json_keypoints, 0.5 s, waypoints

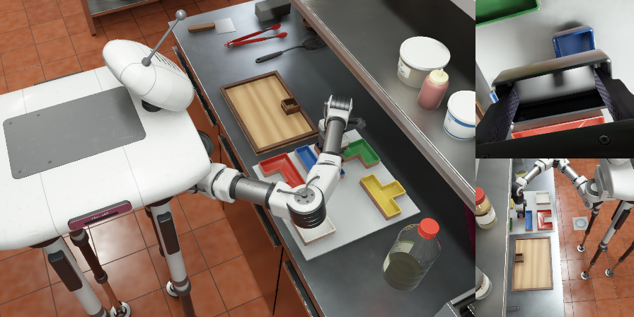R 702 -21 97, 0 -1 -100, 0 -100 1, 83. Base. Camera 41 -814 1352, 24 56 -79, 92 -40 -1
{"arm": {"points": [702.3, -19.7, 216.9, 701.9, 30.6, 96.5, 701.7, -72.0, 97.4]}, "base": [0.0, 0.0, 0.000]}

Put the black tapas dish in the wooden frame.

{"arm": {"points": [712.7, 125.6, 215.4, 712.7, 179.4, 95.0, 711.5, 70.0, 95.8]}}
